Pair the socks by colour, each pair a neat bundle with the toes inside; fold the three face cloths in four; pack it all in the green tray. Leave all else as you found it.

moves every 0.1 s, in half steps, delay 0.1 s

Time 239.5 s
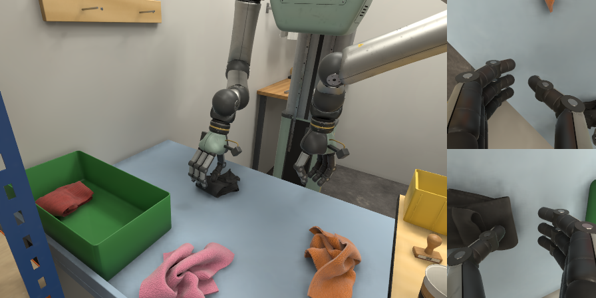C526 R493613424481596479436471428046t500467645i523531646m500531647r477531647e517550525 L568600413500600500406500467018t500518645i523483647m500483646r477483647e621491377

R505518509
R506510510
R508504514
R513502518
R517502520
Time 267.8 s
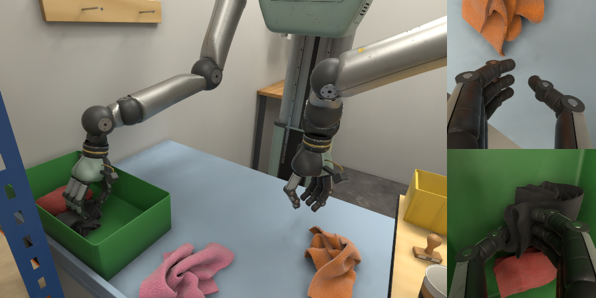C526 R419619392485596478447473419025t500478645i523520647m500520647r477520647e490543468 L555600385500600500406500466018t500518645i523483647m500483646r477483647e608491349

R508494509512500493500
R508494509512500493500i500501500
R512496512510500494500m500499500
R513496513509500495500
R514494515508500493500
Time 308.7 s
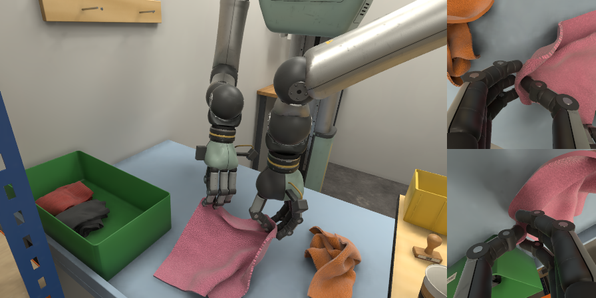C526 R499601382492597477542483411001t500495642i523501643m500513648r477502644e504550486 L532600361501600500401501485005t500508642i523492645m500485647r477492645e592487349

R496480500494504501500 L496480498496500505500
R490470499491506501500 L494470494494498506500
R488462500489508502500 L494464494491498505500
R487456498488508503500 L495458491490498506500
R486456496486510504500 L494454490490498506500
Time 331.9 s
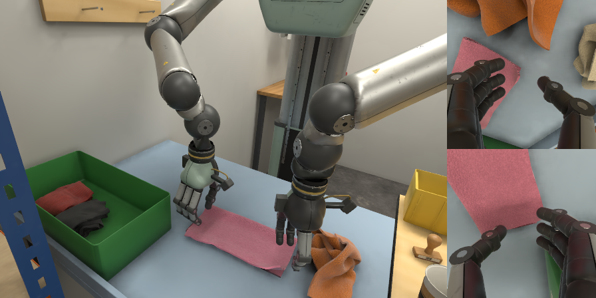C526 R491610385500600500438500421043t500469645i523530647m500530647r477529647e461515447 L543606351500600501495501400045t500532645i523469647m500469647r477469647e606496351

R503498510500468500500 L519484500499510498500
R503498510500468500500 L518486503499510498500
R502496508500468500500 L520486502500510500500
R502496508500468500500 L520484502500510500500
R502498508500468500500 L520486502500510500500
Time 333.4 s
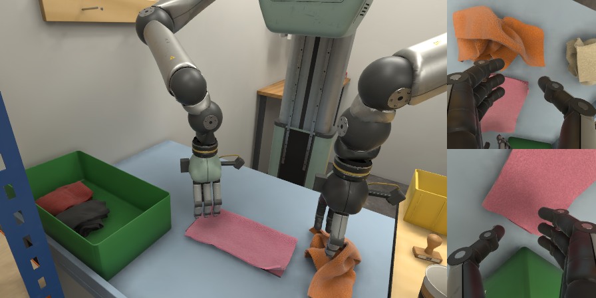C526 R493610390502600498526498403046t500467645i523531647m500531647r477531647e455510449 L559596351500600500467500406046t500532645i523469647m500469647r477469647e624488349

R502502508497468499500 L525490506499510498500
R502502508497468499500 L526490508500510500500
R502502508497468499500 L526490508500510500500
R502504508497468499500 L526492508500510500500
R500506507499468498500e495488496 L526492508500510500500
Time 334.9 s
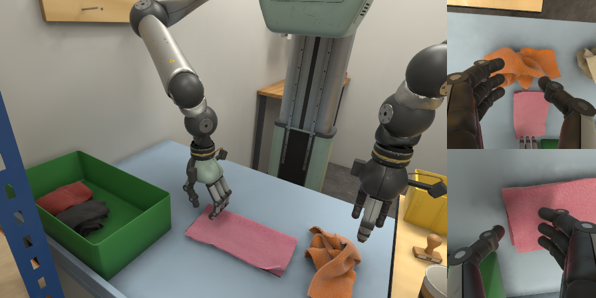C526 R495614393508600496587491451046t500467645i523531647m500531647r477531647e452506450 L577592356500600500445500417046t500532645i523469647m500469647r477469647e641482352

hold
hold
R500502500
R498506501
R498512501499498498500
R498514501
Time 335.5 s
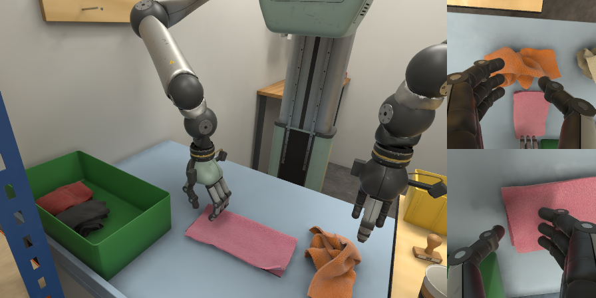C526 R494615393508600496586491451046t500467645i523531647m500531647r477531647e452506449 L577592356500600500445500417046t500532645i523469647m500469647r477469647e641482352

R498516501
R498518501499500498500
R498518501
R497514499497500499500
R497510499497500499500
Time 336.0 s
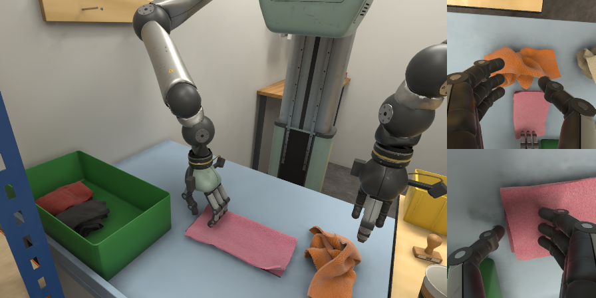C526 R494620392509599496587490451046t500467645i523531647m500531647r477531647e454509450 L577592356500600500445500417046t500532645i523469647m500469647r477469647e641482352

R498508501
R499504503
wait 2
R499500503
R499502503
R501502502
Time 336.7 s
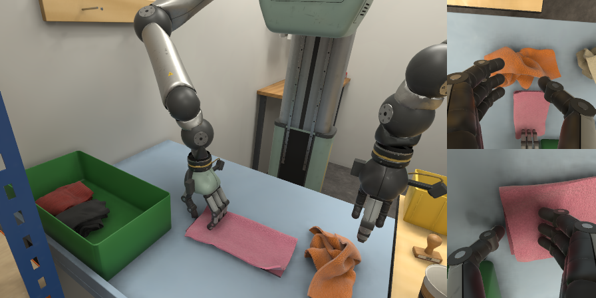C526 R494622392509599494587489451046t500467645i523531647m500531647r477531646e454510450 L577592356500600500445500417046t500532645i523469647m500469647r477469647e641482352

R501502502m500501499
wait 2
R501504502r500501500
hold
R501502502499500498500
Rm500500501
R501504502
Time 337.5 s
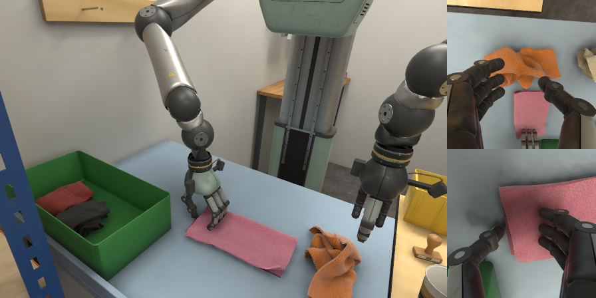C526 R494622392509599495587489451046t500467645i523531647m500531646r477531646e454510450 L577592356500600500445500417046t500532645i523469647m500469647r477469647e641483352

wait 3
Rt500501500
R503504501t500504500i500498500m500498500r500498500
R504504500t500510498i500495499m500495499r500495499
R506504499498500497500t500511498i500494499m500495499
R507504500t500515497i500492499m500492499r500493499
R505502501498502497500t500514496i500491499m500492499r500492499
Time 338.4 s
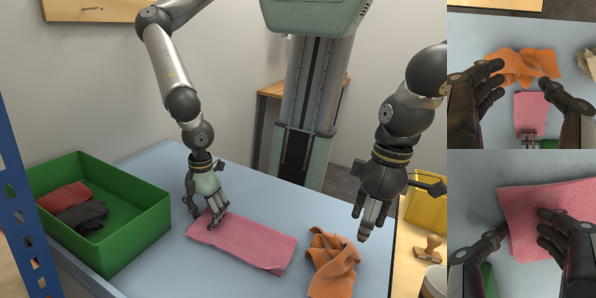C526 R494622391510599494587488451037t500473644i523528646m500528646r477528646e455510450 L577592356500600500445500417046t500532645i523469647m500469647r477469647e641483352

Rt500512497i500492499m500491499r500492499
R501502502499500498500t500510497i500492498m500492498r500492499
R503502501498500497500t500507498i500492499m500492499r500493499
R503502501498500497500t500506499i500493499m500493499r500493499
R501500502498500497500t500505499m500494499
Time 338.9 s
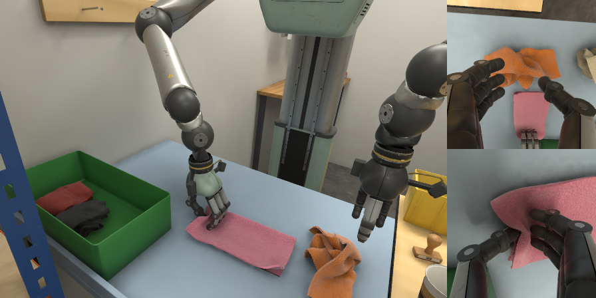C526 R496622391513599493586485451013t500487640i523518645m500518645r477519645e454511450 L577591356500600500445500417046t500532645i523469647m500469647r477469647e641482352

R501500502498500497500t500505499i500495499m500495499r500495499
R501502502498500497500t500505499i500495500m500495500r500495500
R503502501497500495500m500495500
R504502502497500495500t500505499i500496500m500494499r500496500
R504502502496500493500t500506498i500496499m500494498r500496499
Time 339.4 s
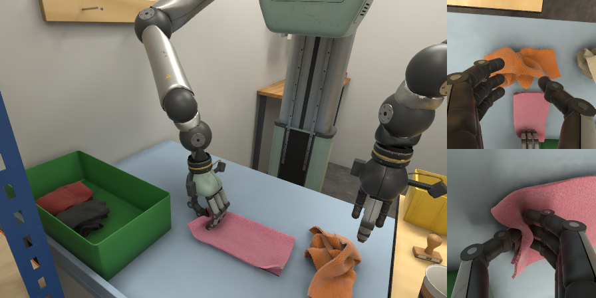C526 R497622390516598491585481451007t500491640i523513644m500515645r477514644e453511452 L577591356500600500445500417046t500532645i523469647m500469647r477469647e641482352

R503502501496500493500i500496499m500493498r500496499
R503502501496500493500t500507498
R504502502497500495500
R502502503498500497500
Ri500497499m500492498r500497499
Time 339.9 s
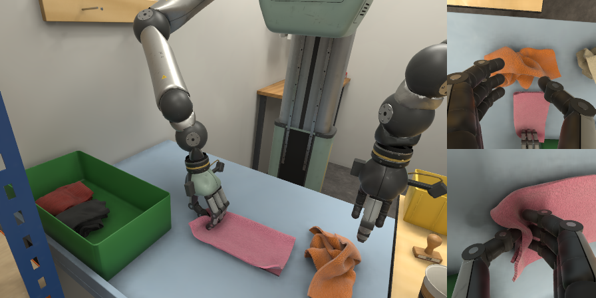C526 R497622390522597487584475452005t500492641i523510644m500514645r477510644e452511455 L577591356500600500445500417046t500532645i523469647m500469647r477469647e641482352

Rt500507498
hold
Ri500497500r500497500
Rt500507497m500491498r500496500
Ri500496500
Rt500508497i500496499m500490497r500496499
Ri500496499r500496499
Rm500490497
Rt500509496i500496499
Rr500496499
hold
Ri500496498r500495498
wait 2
R503498501i500496499m500489497
R504490500502500503500
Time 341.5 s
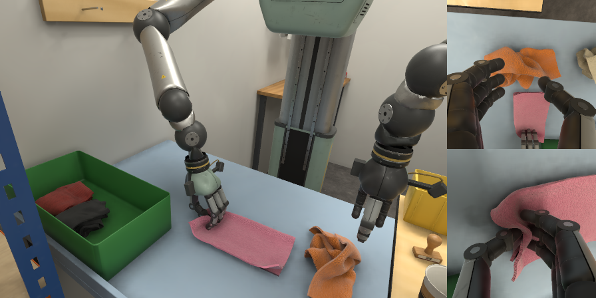C526 R497622390523596487584474452004t500492642i523507644m500514647r477508645e452511455 L577591356500600500445500417046t500532645i523469647m500469647r477469647e641483352

R508480498503500505500
R511472498503498505500t500510496
R512470497503498505500m500489496
R513470495503500505500i500498499
R515470494504500507500i500497499r500497499
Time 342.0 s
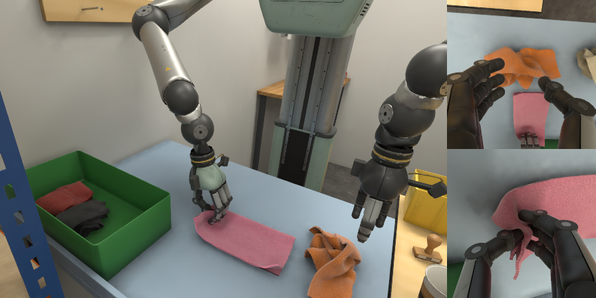C526 R500616389519598489585478452003t500493642i523505644m500514647r477506644e452509452 L577591356500600500445500417046t500532645i523469647m500469647r477469647e641482352

R513476495504500507500
R518478492504500507500
R518480492505500509500t500510495
R523482488505500509500
R525482487504500507500m500488496
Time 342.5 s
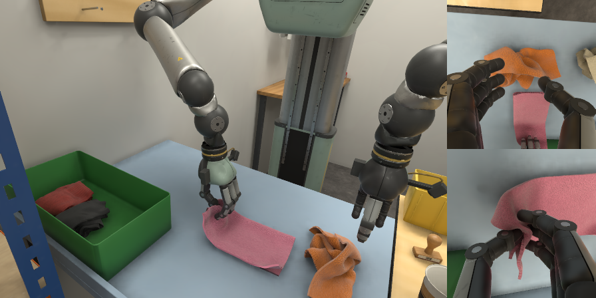C526 R504611386513599493586485451003t500493642i523504644m500514647r477505644e456507446 L577591356500600500445500417046t500532645i523469647m500469647r477469647e641482352

R527482486504500507500
R528484488505500509500
R530486487503500510500
R530490487503500510500e542490461
R530492487505500509500
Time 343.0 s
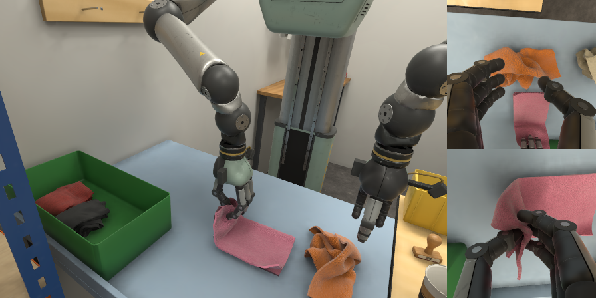C526 R512607382505600497587495451003t500493642i523504644m500514647r477505644e464506437 L577592355500600500445500417046t500532645i523469647m500469647r477469647e641482352

R527492486505500509500
R528496488
R528500488500500504500
R526506489
R528508488
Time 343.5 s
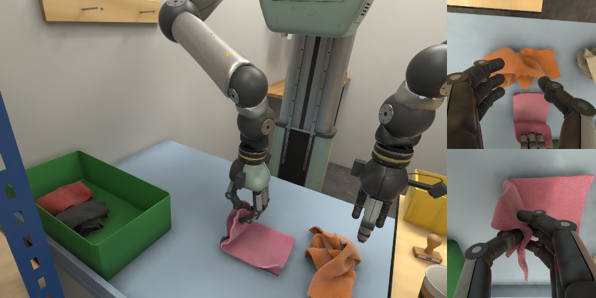C526 R519606378499600500587501451003t500493642i523504644m500513647r477505644e475505429 L577592355500600500445500417046t500532645i523469647m500469647r477469647e641482352

R528510488
R526512489501500502500
R527512491
R527514491
R523514491
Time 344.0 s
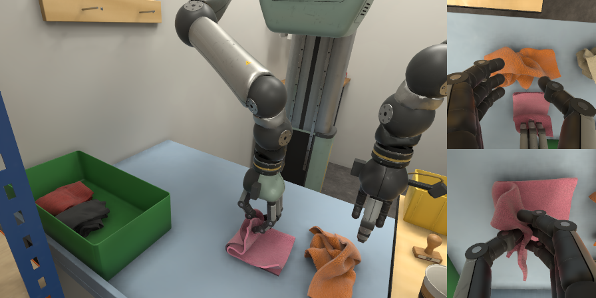C526 R527610374498600501587502451002t500493642i523504644m500513647r477505644e485506425 L577592355500600500445500417046t500532645i523469647m500469647r477469647e641482352

R520516491
R521518492499498503500
R519520493
R518520494
R513520495
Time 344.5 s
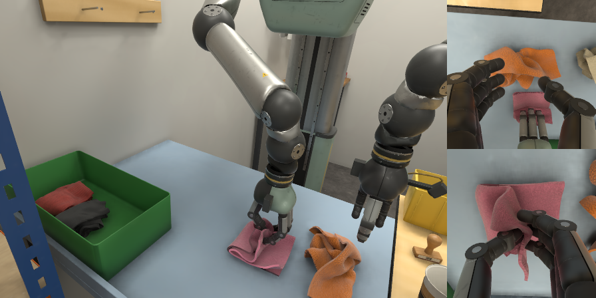C526 R533615371497600502587503451002t500493642i523504644m500513647r477505644e496508423 L577592356500600500445500417046t500532645i523469647m500469647r477469647e641482352

R511516496
R509512499
R503506501
R501502502
hold
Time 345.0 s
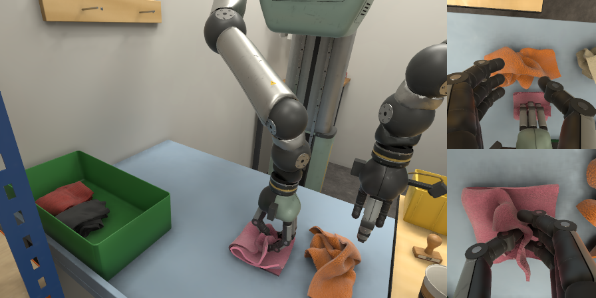C526 R535619370497600502587504451002t500493642i523504644m500513648r477505644e502509423 L577591356500600500445500417046t500532645i523469647m500469647r477469647e641482352

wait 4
Rt500507497i500501500m500490496r500499500
R499498503t500499500i500506502m500496498r500505501
Rt500490502i500512502m500503499r500511502
Rt500487502i500513502m500504499r500512502
Rt500486503m500505499
Rt500488503
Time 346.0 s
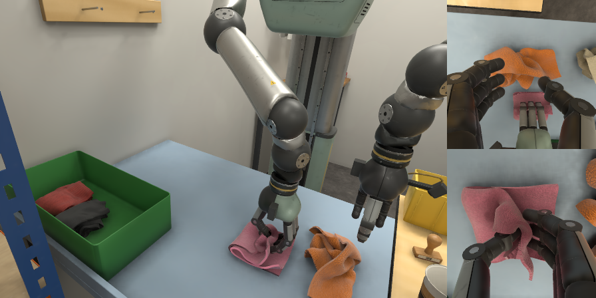C526 R535618370497600501587503451010t500488643i523513646m500515647r477513646e502509423 L577592356500600500445500417046t500532645i523469647m500469647r477469647e641482352

Rt500490502m500501500
hold
hold
Rt500498500
Rt500506499i500498500m500498500r500498500
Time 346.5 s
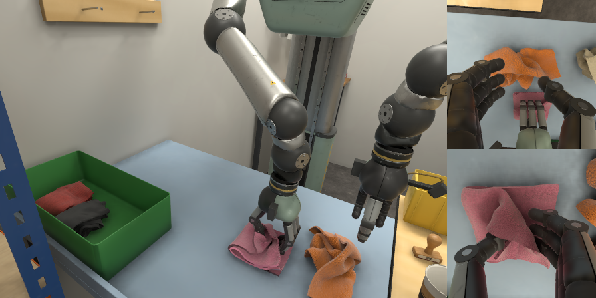C526 R535619370497600501587503451024t500476645i523518646m500518647r477518647e502509423 L577592356500600500445500417046t500532645i523469647m500469647r477469647e641482352

Rt500511497i500496499m500496499r500496499
Rt500516495i500494498m500494498r500493498
R501496502499502498500t500513496
R503496501497502495500t500506498i500497499m500497499r500497499
R504496500496500493500t500501500i500500501m500498500r500499500
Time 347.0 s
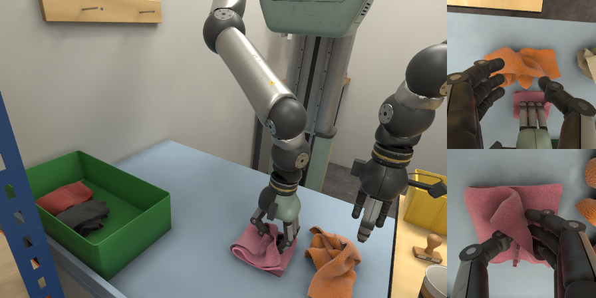C526 R535618370498600501587502451009t500488642i523513645m500514645r477512645e502510423 L577592355500600500445500417046t500532645i523469647m500469647r477469647e641482352

R504496500497500490500t500498501m500499500r500500501
R507496500496500489500t500498501i500501501r500501501
R509496499493500488500t500498501m500499500
R508496498492500486500t500498501
R510496497493500488500t500498501i500501500m500500501r500501500
